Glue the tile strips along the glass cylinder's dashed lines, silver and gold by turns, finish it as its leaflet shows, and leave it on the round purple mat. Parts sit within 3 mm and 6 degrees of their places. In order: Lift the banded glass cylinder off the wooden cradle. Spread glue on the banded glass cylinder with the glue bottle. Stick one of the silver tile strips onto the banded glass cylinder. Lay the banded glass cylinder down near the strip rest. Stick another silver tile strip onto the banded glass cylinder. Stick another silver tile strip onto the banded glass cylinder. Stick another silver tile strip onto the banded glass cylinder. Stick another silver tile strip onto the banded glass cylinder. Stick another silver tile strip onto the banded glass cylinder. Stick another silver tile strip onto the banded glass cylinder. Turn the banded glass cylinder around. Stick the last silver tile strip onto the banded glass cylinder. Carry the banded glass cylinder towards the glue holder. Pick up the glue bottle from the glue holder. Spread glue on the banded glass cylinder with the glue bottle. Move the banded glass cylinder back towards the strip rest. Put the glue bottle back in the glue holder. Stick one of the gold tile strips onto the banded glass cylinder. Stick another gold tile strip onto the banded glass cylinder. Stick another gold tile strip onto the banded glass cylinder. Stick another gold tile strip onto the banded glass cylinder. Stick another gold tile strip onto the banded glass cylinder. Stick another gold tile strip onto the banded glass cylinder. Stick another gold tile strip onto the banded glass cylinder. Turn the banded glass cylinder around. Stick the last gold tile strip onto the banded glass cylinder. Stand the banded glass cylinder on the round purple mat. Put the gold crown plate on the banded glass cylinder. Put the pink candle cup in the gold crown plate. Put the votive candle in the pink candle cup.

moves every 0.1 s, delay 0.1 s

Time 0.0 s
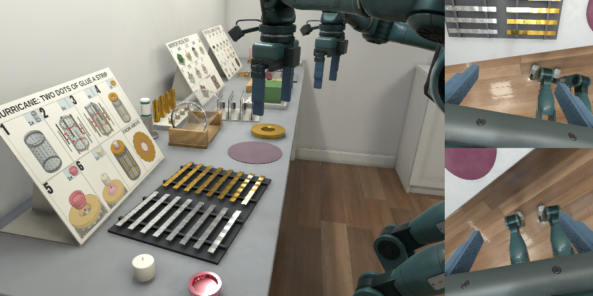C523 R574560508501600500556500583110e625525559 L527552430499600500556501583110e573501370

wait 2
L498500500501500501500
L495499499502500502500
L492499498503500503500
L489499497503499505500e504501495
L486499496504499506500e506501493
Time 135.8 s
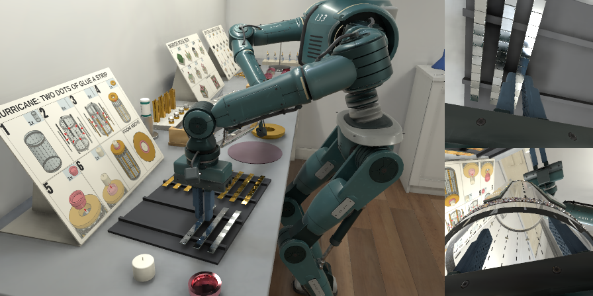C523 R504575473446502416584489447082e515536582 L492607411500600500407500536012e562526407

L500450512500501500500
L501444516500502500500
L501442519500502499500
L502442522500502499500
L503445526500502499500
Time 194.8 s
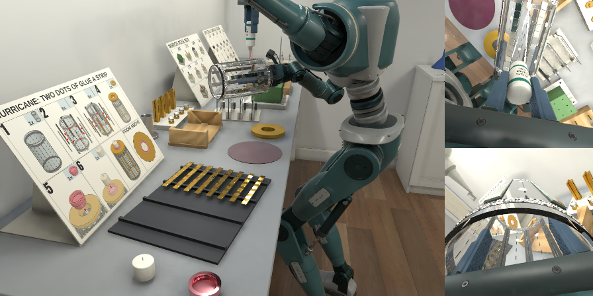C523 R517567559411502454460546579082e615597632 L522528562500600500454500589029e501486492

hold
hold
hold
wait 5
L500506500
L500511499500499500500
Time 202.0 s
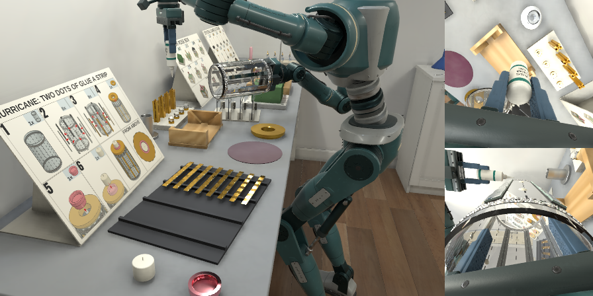C523 R517567559411501454487595527082e622603617 L455544542501600500453500588029e495505481

L461535490
L464536491
L474537493
L485538497
L494538500
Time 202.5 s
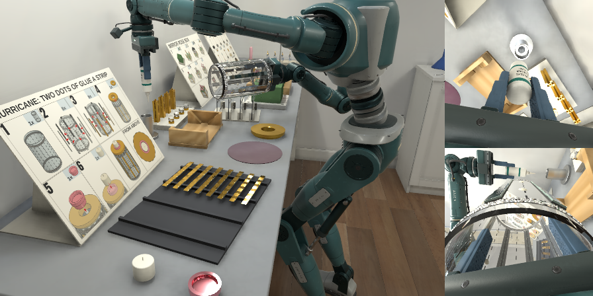C523 R517567559411501454487595527082e622603617 L436564536501600500453501588029e492513486

L499537500
L501533500
L501529501
L500524501
L500518500
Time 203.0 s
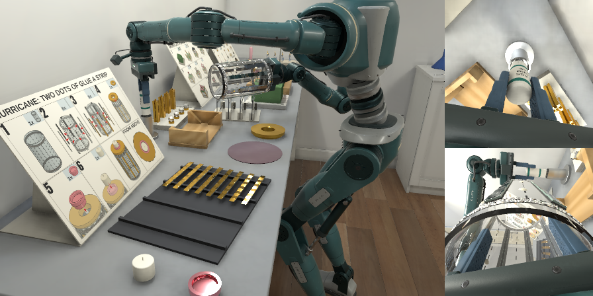C523 R517567559411501454487595527082e622603617 L435582536500600499453500588029e491521487

L501509500
L501502500
hold
hold
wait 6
L500500500500500500517
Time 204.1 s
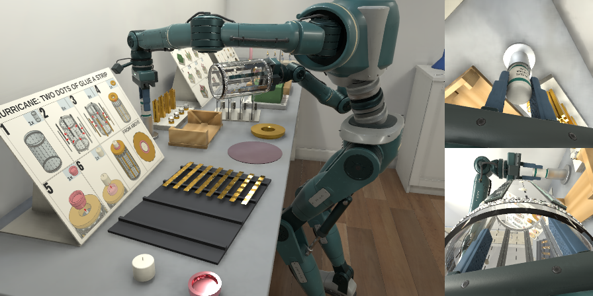C523 R517567559411501454487595527082e622603617 L435587536500600499453500588029e491523487

hold
hold
hold
L501496500
L501484500
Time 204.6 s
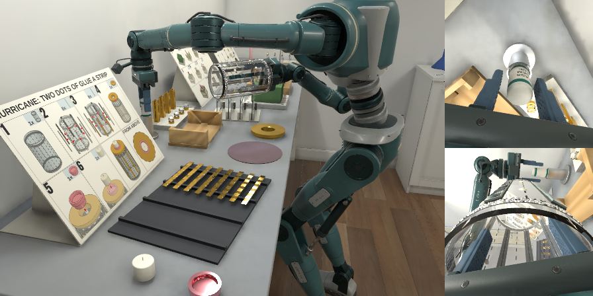C523 R517567559411501454487595527082e622603617 L435587536500600499453500588046e491523487

L500471500500500500473e502485499
L500460500
L500454500
L500449500
L500447500
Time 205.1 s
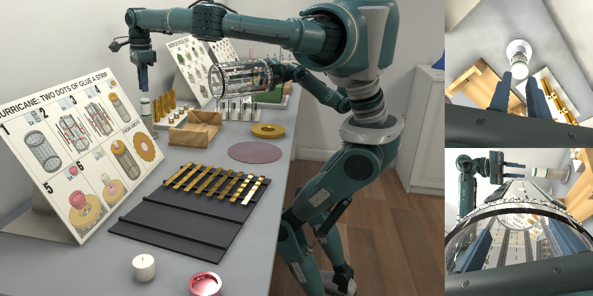C523 R517567559411501454487595527082e622603617 L435569536500600500453500588019e491516487

L500446500
L500450500
L500459501
L500470500
L501485500
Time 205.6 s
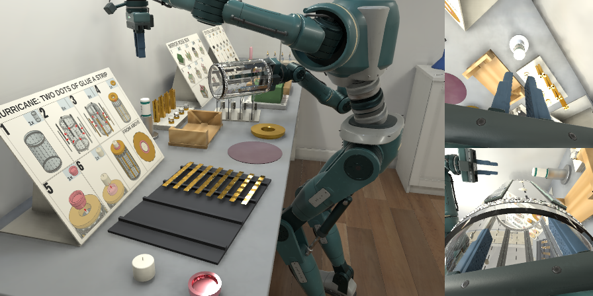C523 R517567559411501454487595527082e622603617 L435543536500600500454500589019e493506491

L501496500500500501500
L500500500
hold
hold
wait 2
B499501502
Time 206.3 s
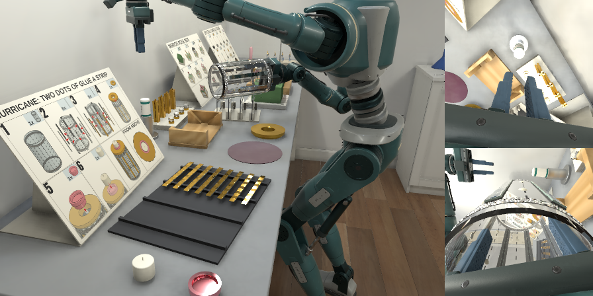C523 R517567559411501454487595527082e622603617 L435541536499600500453500589019e493504492

B499503504
B498505506
B498506507
B497507509
B497508510
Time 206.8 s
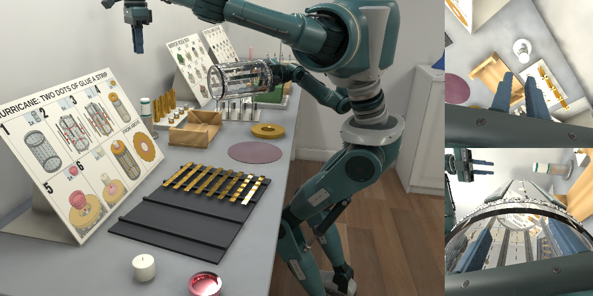C523 R516567555412501452487595527082e620603616 L435541530499600500452500588019e494504488

B497508511
B497509512
B496509512
B496510512
B496510512
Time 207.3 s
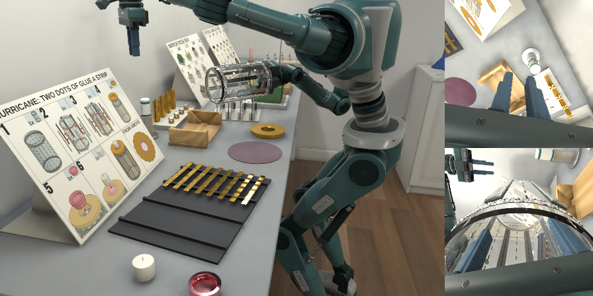C523 R515567546414501448486595526082e617603611 L435541518499600500448500585019e495504478

B496509512
B496508511
B497508510
B497507509
B498506508
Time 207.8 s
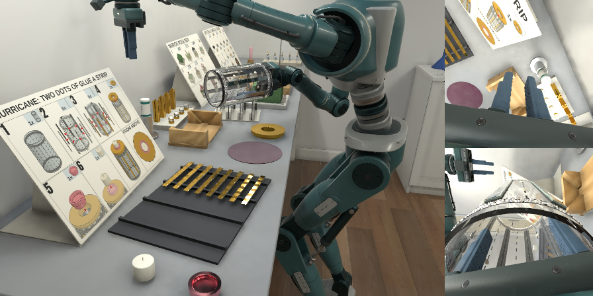C523 R514567537417501445484595526082e613603606 L435541505499600500445500583019e497504469

B498504506
B499503504
hold
hold
B499501502
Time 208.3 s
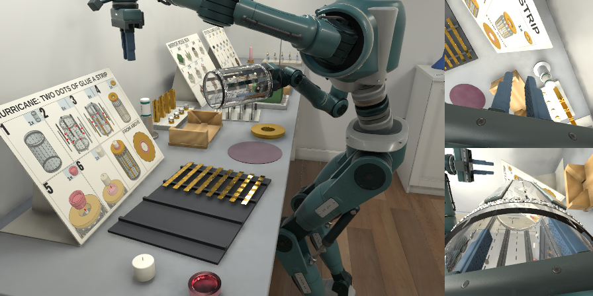C523 R514567534418501443484595525082e611603604 L435541501499600500443500582019e498504464

B499503504
B498505506
B498506507
B497507509
B497508510
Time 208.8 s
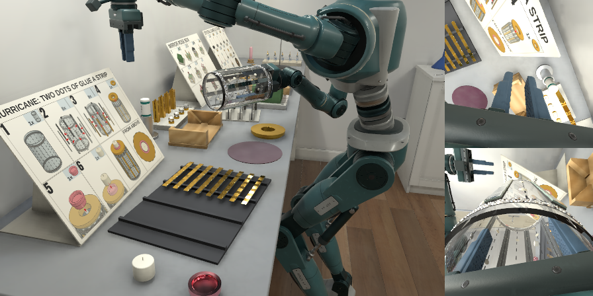C523 R514567530419501442484595525082e610603603 L436541495499600500442500581019e499504461

B496508511
B496509512
B496509512
B497510512
B496510512
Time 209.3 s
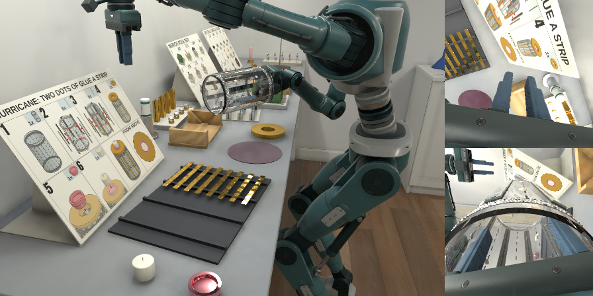C523 R514567521421501438483595524082e607603598 L438541483499600500438500579019e502504451

B496509512
B496508511
B497508510
B498507509
B498506508
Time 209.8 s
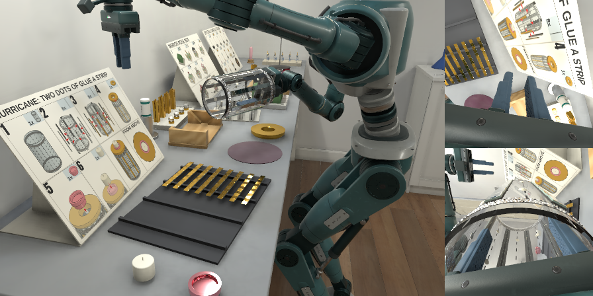C523 R514567512424501435482595524082e604603592 L439541471499600500435500576019e506504442

B498504506
B499503504
hold
hold
B499501502
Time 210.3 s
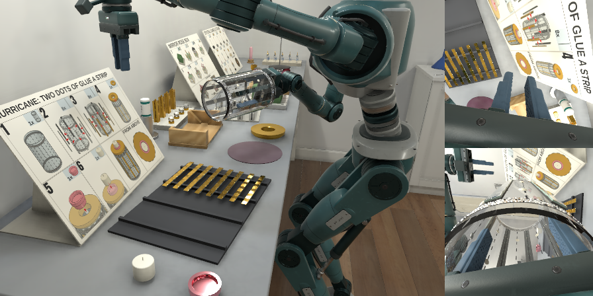C523 R514567509425501434481595523082e602603590 L440541466499600500434500575019e507504437

B498503504
B498505506
B498506507
B497507509
B497508510
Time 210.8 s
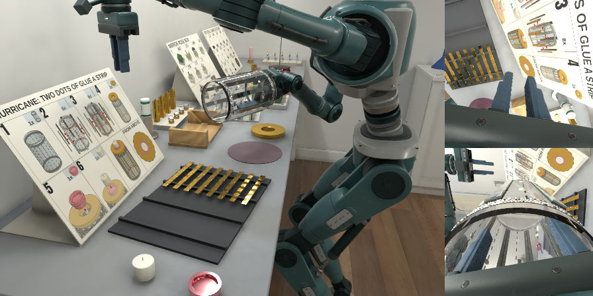C523 R515567505426501432481595523082e601603588 L441541461499600500432500574019e509504434

B497508511
B496509512
B496509512
B496510512
B496510512
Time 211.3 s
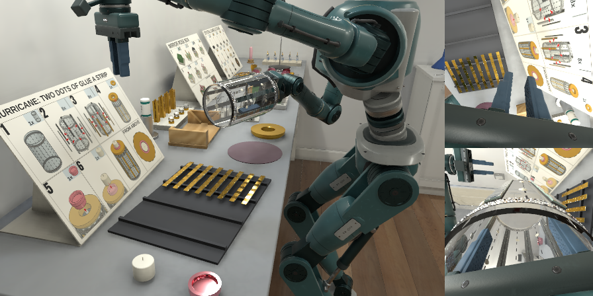C523 R516567496429501429480595522082e599603583 L444541449499600500429500571019e513504425

B496509512
B497508511
B497508510
B497507509
B498506508
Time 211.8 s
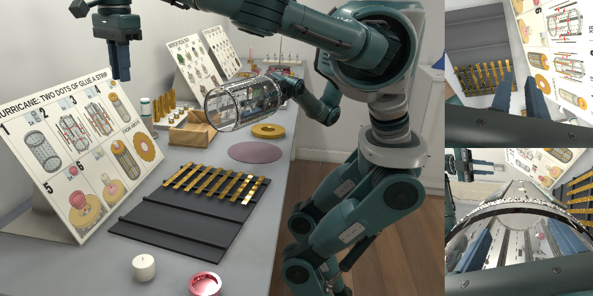C523 R517567487432501426479595521082e596603578 L448541437499600500426500568019e517504416

B498504506
B499503504
hold
hold
B499501502
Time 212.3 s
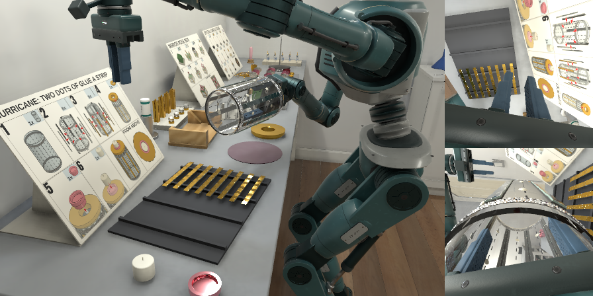C523 R518567483433501425478595521082e595603575 L449541433499600500425500566019e519504412

B498503504
B498505506
B498506507
B497507509
B497508510
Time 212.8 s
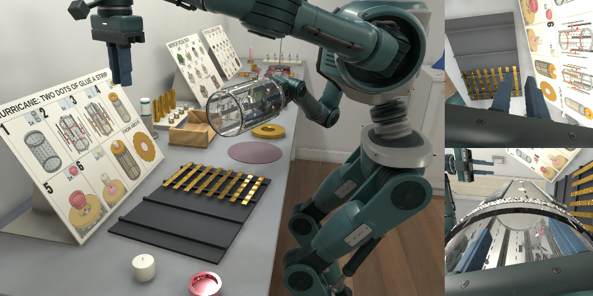C523 R518567480435501424478595520082e595603573 L451541427499600500424500565019e521504409

B497508511
B496509512
B496510512
B496510512
B496509512
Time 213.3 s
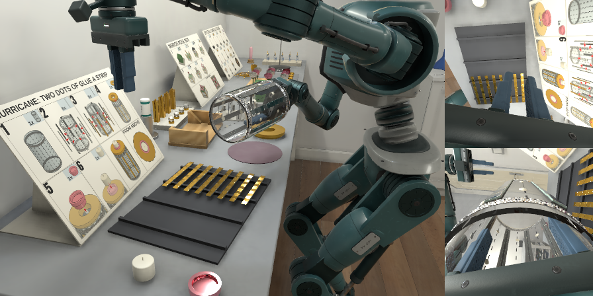C523 R521567471438501421477595520082e593603567 L455541416499600500421500562019e526504400

B496509512
B497509511
B497508510
B497507509
B498505508
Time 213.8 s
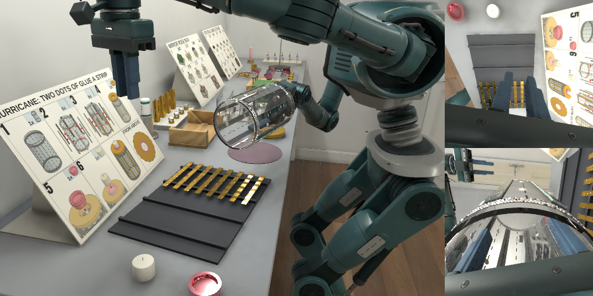C523 R523567462442501419477595519082e591603562 L460541404499600500419500558019e531504392

B498504506
B499503504
hold
B500501502
B499502503
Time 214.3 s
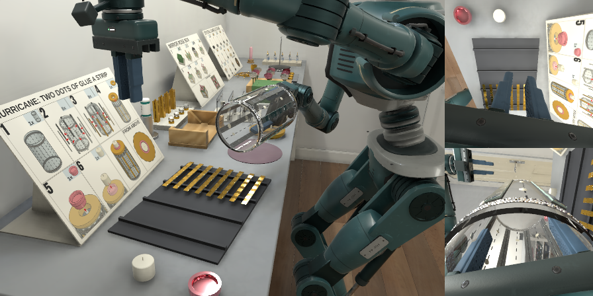C523 R524567459443501418476595518082e590603559 L462541400499600500418500557019e534504388

B498505506
B497507509
B496509511
B496509511
B497508510
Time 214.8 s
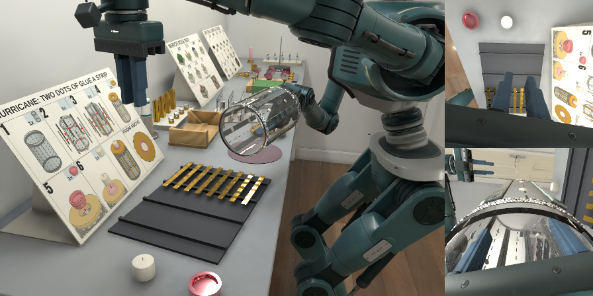C523 R526567453445501416476595517082e589603556 L466541393499600500416500555019e537504384

B498506508
B499503505
hold
hold
hold
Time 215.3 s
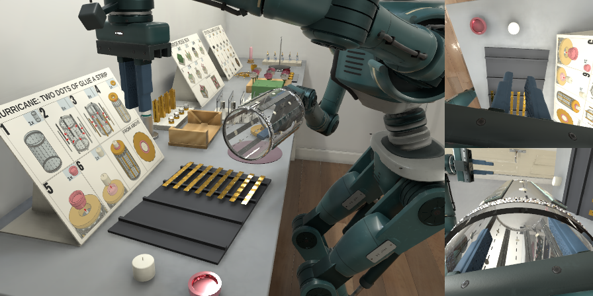C523 R527567449447501415475595517082e588603553 L468541387499600500415500553019e541504379

hold
R500500500500500500500
hold
hold
hold
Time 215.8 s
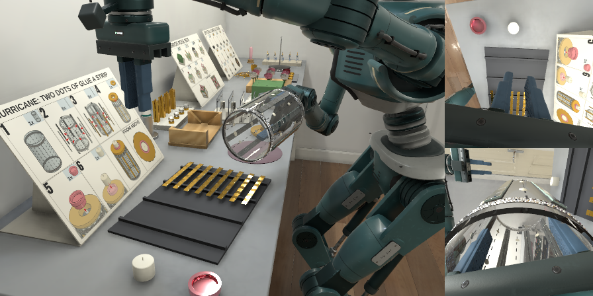C523 R527568449447503415476595518082e588603553 L468541388499600500415500553019e541504379

hold
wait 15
R498498510498494501500
R496498519498488501500
R493498525499487501500
R493497524499487501500
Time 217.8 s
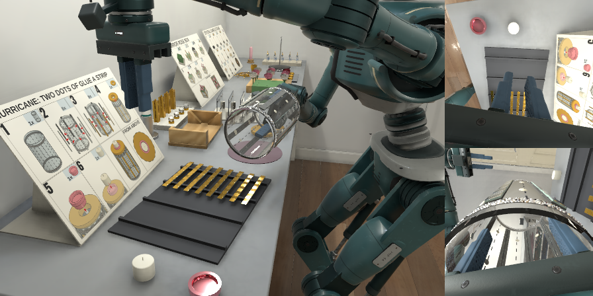C523 R526568454457502410474596514082e580598563 L468541388499600500415500553019e541504379

R494497522499487501500
R494497522499488501500
R495498518499491501500
R494498515499494501500
R494499513499494500500
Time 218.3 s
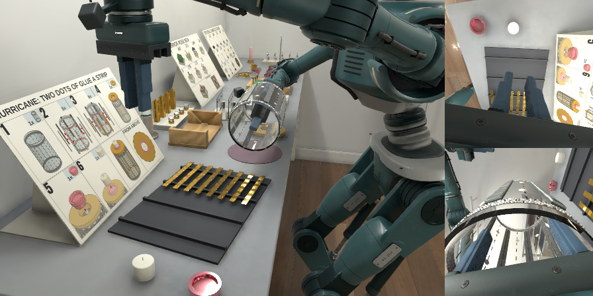C523 R524567465478501402471595508082e557569589 L468541388499600500415500553019e541504379

R493498515499495500500
R493498516499495501500
R495498515499494501500
R495498514499493500500
R493497522499488500500
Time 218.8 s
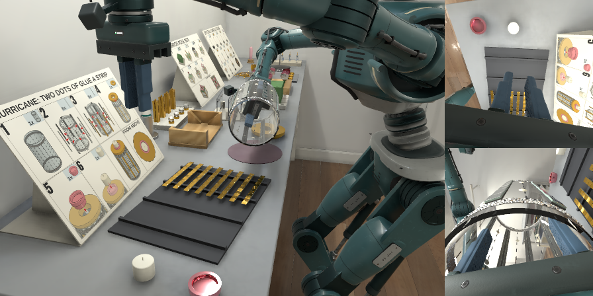C523 R521567473490501401471595504082e546540594 L468541388499600500415500553019e541504379

R490497536499481501500
R489497539499480501500e496471496
R491498532499484500500e500494500
R495499519499490500500e499503499
Re500503500
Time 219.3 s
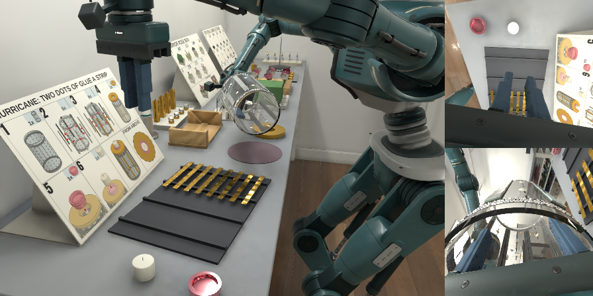C523 R517567489521501402471595495082e543523592 L468541388499600500415500553019e541504379

R499498500 L504503503500494500500
L509508508500485500500
L514514512500476500500
L518519516500468500500
L520522518500464501500
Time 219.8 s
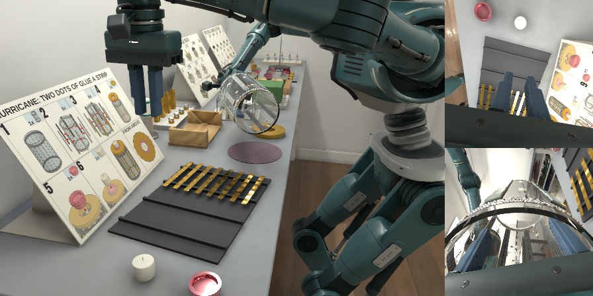C523 R516567490522501402470595495082e543523592 L473546392500600499404500529019e543506376

L521522518500463501500
L521522518501462500500
L521522519501462500500e509502491
L521522519500462500500e509501492
L521521519500462500500
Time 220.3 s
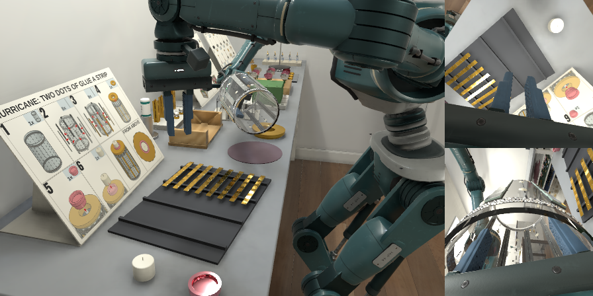C523 R516567490522501402470595495082e543523592 L483558402499600499408499461019e549509369

L521522519501462500500
L521522518501462500500
R501498500 L521522518500463500500
L521522519500463500500
L521522519500462500500
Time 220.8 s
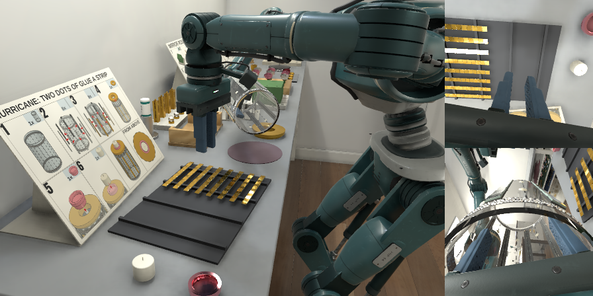C523 R516567490522501402470595495082e543523592 L494570412500600499454499411019e552512366

L521522518500462500500e500501500
L521521518500462500500
L521521519500463500500
L521521519500464500500
L520521518500464501500
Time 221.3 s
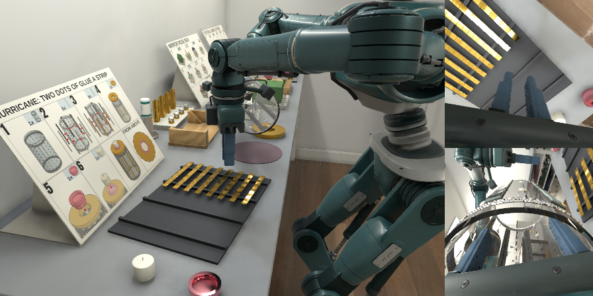C523 R516567490522501402470595495082e543523592 L505582423500600499522499402019e552514366

L519520517500464501500
L519520517500465500500
L519520517501466500500e492504506
L519520517501466500500e492503506
L517517515500470500500
